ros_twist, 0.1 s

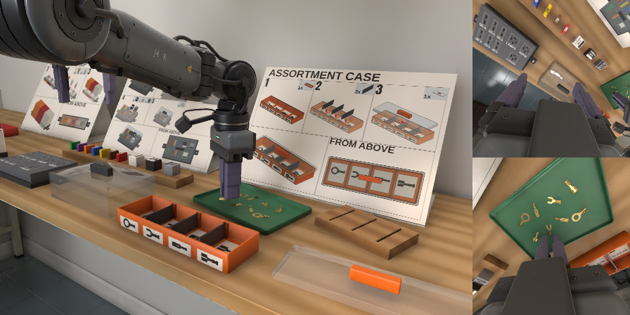R 428 -245 37, 0 0 -100, -66 -75 1, 12. L 419 100 193, 0 0 -100, 34 -94 0, 94. Base. Camera -142 -516 281, 88 40 -27, 42 -91 2

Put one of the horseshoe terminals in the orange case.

right_twist: {linear: {x: -0.001, y: 0.000, z: -0.052}, angular: {x: 0.00, y: 0.00, z: 0.00}}
right_gripper: {position: 0.011}
left_twist: {linear: {x: 0.000, y: 0.000, z: 0.000}, angular: {x: 0.00, y: 0.00, z: 0.00}}
left_gripper: {position: 0.094}
cmd_vel: {linear: {x: 0.000, y: 0.000}, angular: {z: 0.00}}
